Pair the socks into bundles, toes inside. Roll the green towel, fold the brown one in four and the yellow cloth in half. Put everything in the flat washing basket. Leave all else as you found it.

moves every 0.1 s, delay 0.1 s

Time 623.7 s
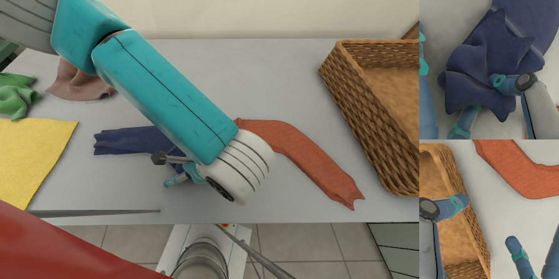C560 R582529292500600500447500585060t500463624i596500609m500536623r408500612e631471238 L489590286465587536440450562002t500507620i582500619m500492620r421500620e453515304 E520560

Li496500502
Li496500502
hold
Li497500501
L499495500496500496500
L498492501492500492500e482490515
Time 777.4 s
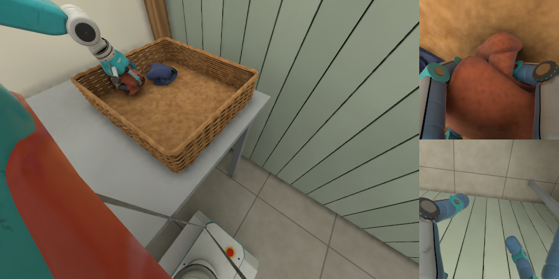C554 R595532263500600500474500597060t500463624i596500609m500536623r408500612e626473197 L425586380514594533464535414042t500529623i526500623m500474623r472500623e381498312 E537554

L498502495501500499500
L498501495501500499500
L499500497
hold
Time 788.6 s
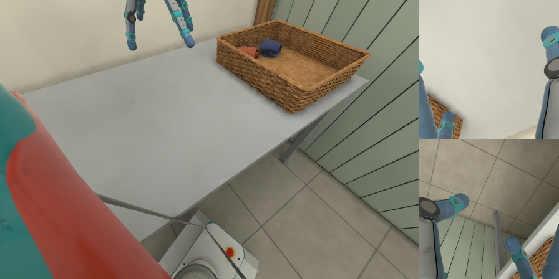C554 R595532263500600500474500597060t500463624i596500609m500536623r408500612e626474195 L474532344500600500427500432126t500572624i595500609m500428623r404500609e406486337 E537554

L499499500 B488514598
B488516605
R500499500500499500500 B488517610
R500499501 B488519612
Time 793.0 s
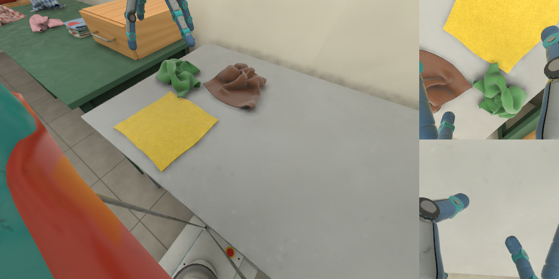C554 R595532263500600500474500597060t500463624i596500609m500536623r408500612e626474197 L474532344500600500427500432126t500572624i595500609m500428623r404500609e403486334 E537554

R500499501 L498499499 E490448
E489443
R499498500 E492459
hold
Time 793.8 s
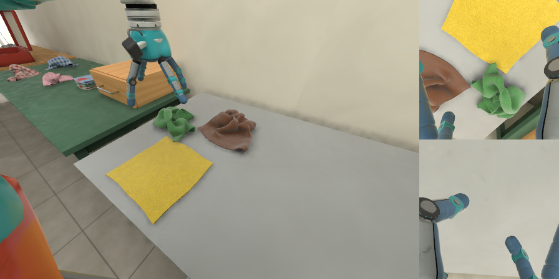C540 R593537265500600500470500595060t500463624i596500609m500536623r408500612e627478201 L469537340500600500430500429126t500572624i595500609m500428623r404500609e398490327 E534540

L501499500
L501500501500501500500t500496500i501500499m500504500
R500498499 L499508508500507500500t500496501m500506502
L497517515500514500500t500489503i498500501m500517504r504500503
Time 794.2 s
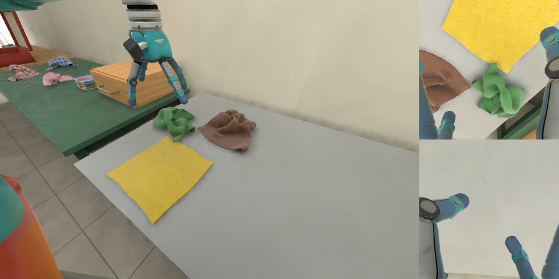C540 R593537264500600500470500595060t500463624i596500609m500536623r408500612e627478200 L469538341500600500429500430126t500570624i595500610m500430624r404500609e398490327 E534540

R500499499 L497522519500517500500t500497499i501500499m500503499r499500500
L497522519500517500500t500495498m500504498
R500499499 L497522519500517500500t500497499m500496499
L497522519500517500500t500492501i501500499m500512501r503500502
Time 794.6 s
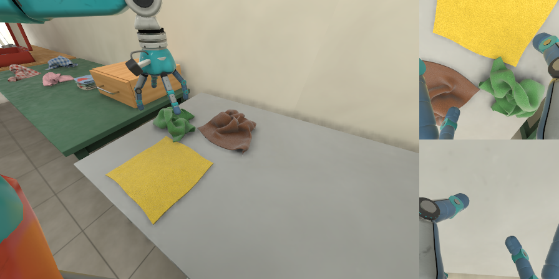C540 R594537264500600500470500595060t500463624i596500609m500536623r408500612e628478200 L468547349500600499414499450112t500563624i594500611m500438624r404500609e399493326 E534540

L497521520500517500500t500497499i502500498m500505499r500500501
L497521519501518500500t500491499m500507498
L496521519501518500500t500493499i503500497m500506498
L496522519500517500500t500492500m500510500r499500499
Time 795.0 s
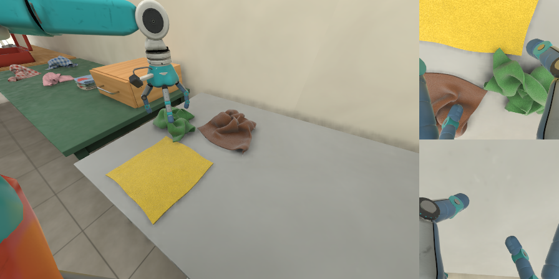C540 R594537264500600500470500595060t500463624i596500609m500536623r408500612e628478200 L466559359500600500403500477094t500553623i593500611m500446623r405500609e402496327 E534540

L497521519500517500500t500494500m500505500
L497521519500517500500t500494500m500508500
L497521519500517500500t500494500m500504500
L497522519500517500500t500493500m500508500
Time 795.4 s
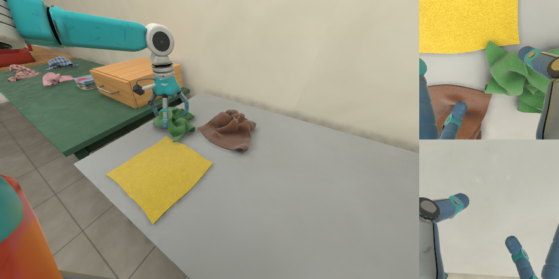C540 R594537264500600500470500595060t500463624i596500609m500536623r408500612e628478200 L465567367499600499400499499079t500547623i593500612m500454623r404500609e406499328 E534540

L497521519501518499500t500493500m500510500
L497520518501516499500m500505500
L498511511501510500500t500495500m500505500
L499503503t500498500
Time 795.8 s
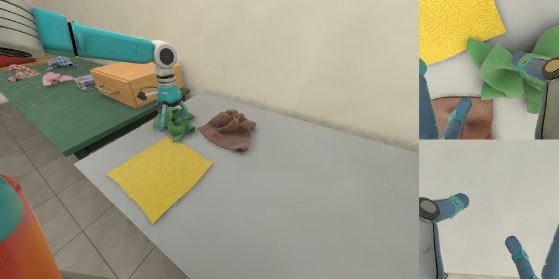C540 R594537264500600500470500595060t500463624i596500609m500536623r408500612e628478200 L464577375500600500403500524063t500539623i593500612m500462623r404500608e413503328 E534540

Lt500493498i502500498m500512497r501500502
Lt500497500i503500497m500502500r499500500
Lt500494499i503500497m500507498r501500501
Lt500501501i505500495m500497501r500500499
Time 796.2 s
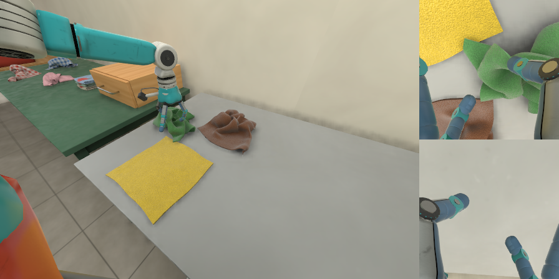C540 R594537264500600500470500595060t500463624i596500609m500536623r408500612e628478200 L464577375500600500403500524052t500534623i592500612m500468622r403500608e413503328 E534540

L501502498500501500500
L502510495500504500500m500496501r498500498
L503516493499506500500i503500497r498500498
L504516494500506500500i503500497r498500498
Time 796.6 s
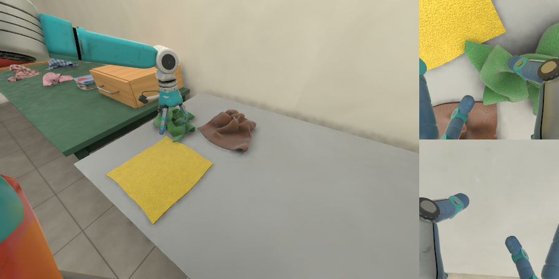C540 R594537264500600500470500595060t500463624i596500609m500536623r408500612e628478200 L465580374500600500404500528055t500535623i593500611m500466623r407500611e413504328 E534540

L503515495500506500500
L502515496500506500500r498500498
L501515497500505500500r496500496
L500514498
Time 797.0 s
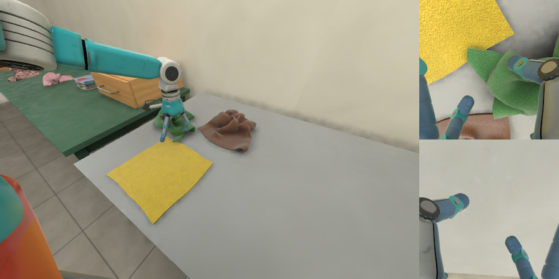C540 R594537264500600500470500595060t500463624i596500609m500536623r408500612e628478200 L467589372500600500407500537056t500535623i593500612m500466623r408500612e417508327 E534540

L499513499
L500513499
L499512500
L499511500
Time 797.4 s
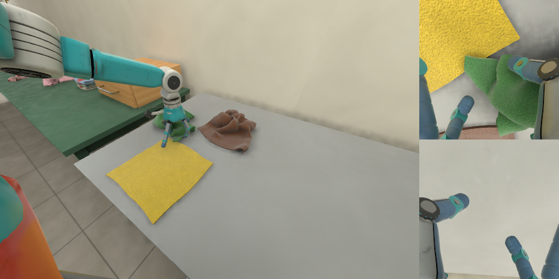C540 R594537264500600500470500595060t500463624i596500609m500536623r408500612e628478200 L467594372500600500407500537056t500535623i593500612m500466623r408500612e419511326 E534540

L499508499
Lr498500498
L500500499
hold
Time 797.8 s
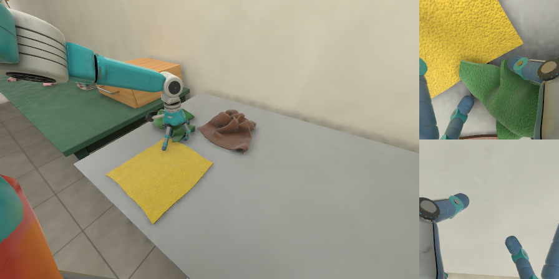C540 R594537264500600500470500595060t500463624i596500609m500536623r408500612e628478200 L466597372500600500407500537056t500535623i593500612m500466623r408500612e421512325 E534540

Lr498500498
Lr497500497
Lt500497499m500503499r495500495
Lt500493498i502500498m500509498r496500497
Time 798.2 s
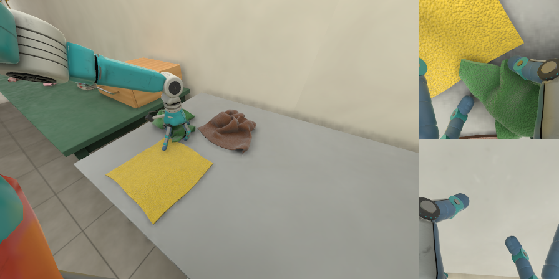C540 R594537264500600500470500595060t500463624i596500609m500536623r408500612e628478200 L467597372500600500407500537056t500535623i593500612m500466623r409500613e421512325 E534540

Lt500498500i504500497m500503500r495500496
Lt500494499i502500498m500508499r498500498
Lt500500501i504500496m500501500r497500498
Lt500493499i502500498m500509498r500500499
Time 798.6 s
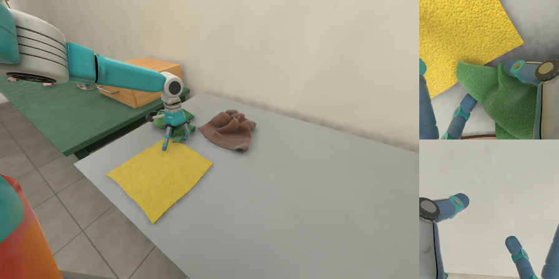C540 R594537264500600500470500595060t500463624i596500609m500536623r408500612e628478200 L467597372500600500407500537043t500529622i593500612m500472622r406500610e421512325 E534540

Lt500488496i499500500m500517494r503500503
Lt500484494i497500502m500522491r506500505
Lt500484493i496500503m500522489r506500504
Lt500491497i497500502m500511496r506500504
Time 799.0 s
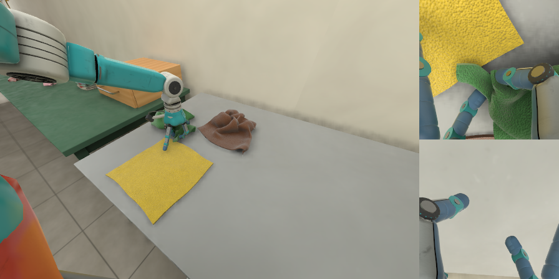C540 R594537264500600500470500595060t500463624i596500609m500536623r408500612e628478200 L467597372500600500407500537013t500516618i588500616m500489616r409500613e421512325 E534540

Lt500494499m500506499r506500504
Lt500496500m500504500r506500504
Lt500493498i501500499m500507498r506500503
Lt500493498m500506499r505500503
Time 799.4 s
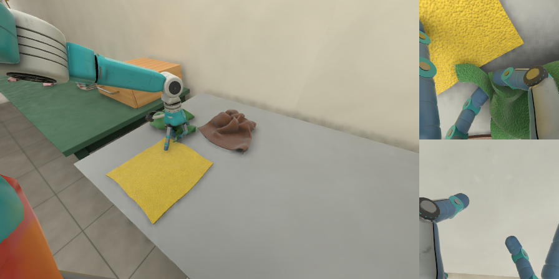C540 R594537264500600500470500595060t500463624i596500609m500536623r408500612e628478200 L467597372500600500407500537010t500515620i583500619m500491617r416500618e421512325 E534540

Lr505500502
Lt500494498m500504499r505500502
Lt500490496m500510496
Lt500490495m500511494r503500501
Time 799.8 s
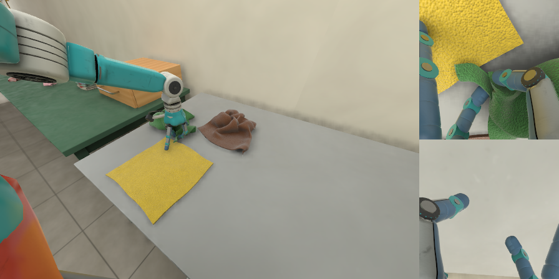C540 R594537264500600500470500595060t500463624i596500609m500536623r408500612e628478200 L467597372500600500407500537009t500513621i581500620m500491619r423500621e421512325 E534540

Lt500484490i505500497m500519487r500500501
Lt500481488m500523484r500500501
Lt500480487i504500498m500524482r501500501
Lm500524481r501500500
Lt500480486
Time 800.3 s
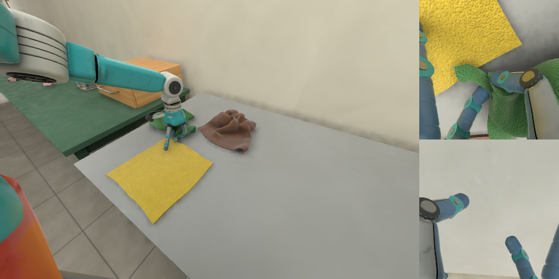C540 R594537264500600500470500595060t500463624i596500609m500536623r408500612e628478200 L467597372500600500407500537006t500512621i584500618m500493619r423500621e421512325 E534540

Lr501500500
Li499500501
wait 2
Li500500499
hold
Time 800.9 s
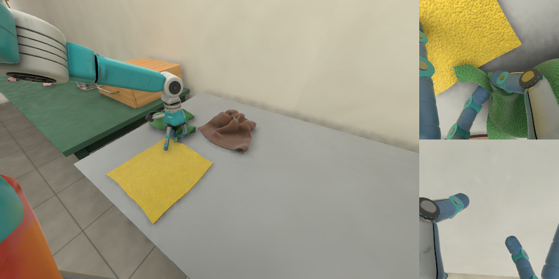C540 R594537264500600500470500595060t500463624i596500609m500536623r408500612e628478200 L467597372500600500407500537006t500512621i583500619m500493619r424500621e421512325 E534540

hold
L499494500
L499488501
L499484502
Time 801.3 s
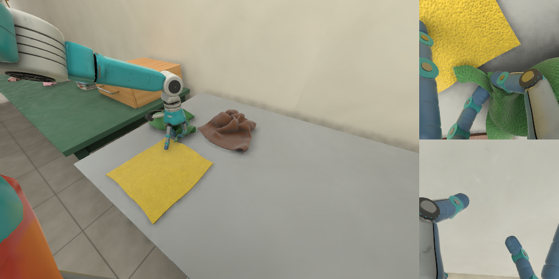C540 R594537264500600500470500595060t500463624i596500609m500536623r408500612e628478200 L466595372500600500407500537006t500512621i581500620m500493619r424500621e420511326 E534540

L499482502
L499480503
L499479504
L499478504
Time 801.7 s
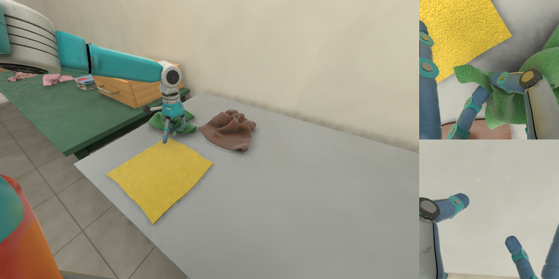C540 R594537264500600500470500595060t500463624i596500609m500536623r408500612e628478200 L466587374500600500407500537006t500512621i581500620m500493619r424500621e417508327 E534540

L498478503
L498476505
L498474506
L496472508
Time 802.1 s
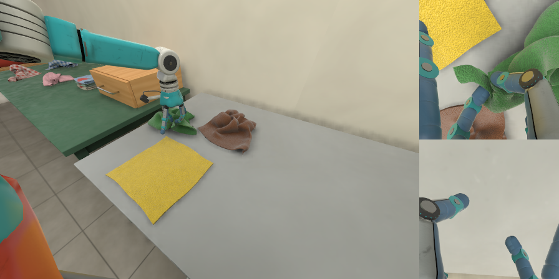C540 R594537264500600500470500595060t500463624i596500609m500536623r408500612e628478200 L465577376500600500407500537006t500512621i581500620m500493619r424500621e414503329 E534540

L496470509
L495467511
L495466512
L495464513
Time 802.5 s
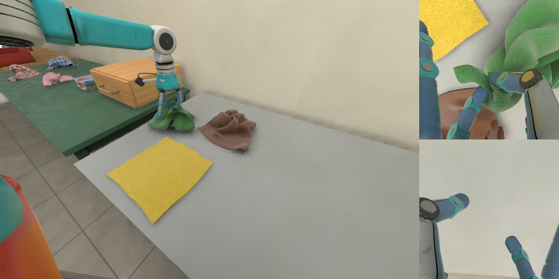C540 R594537264500600500470500595060t500463624i596500609m500536623r408500612e628478200 L464564381500600500407500538006t500512621i581500620m500493619r424500621e413497331 E534540

L494463513
L494462513e499479506
L494462513
L495461512
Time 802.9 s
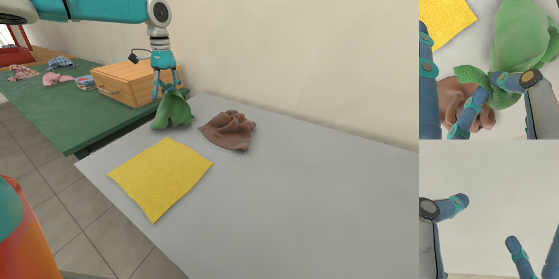C540 R594537264500600500470500595060t500463624i596500609m500536623r408500612e628478200 L461551386500600500407500538006t500512621i581500620m500493619r424500621e412491333 E534540

L495460511
L496459510
L497460508
L498461505
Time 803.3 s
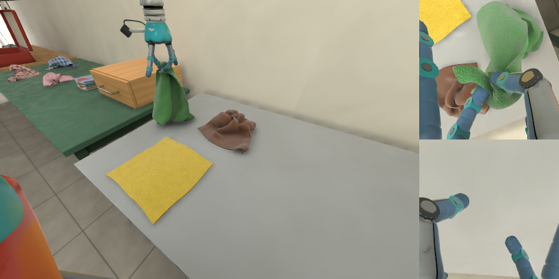C540 R594537264500600500470500595060t500463624i596500609m500536623r408500612e628478200 L459532391500600500407500538006t500512621i581500620m500493619r424500621e413481335 E534540

L498461503
L498461501
L499461499
L500461498
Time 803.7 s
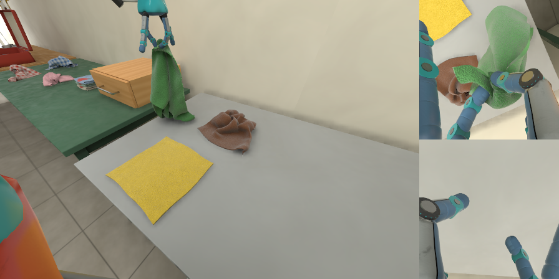C540 R594537264500600500470500595060t500463624i596500609m500536623r408500612e628478200 L459518392500600500407500538006t500512621i581500620m500493619r424500621e414476336 E534540

L500460498
L499459498
L499459497e503476500
L499459497e502471499
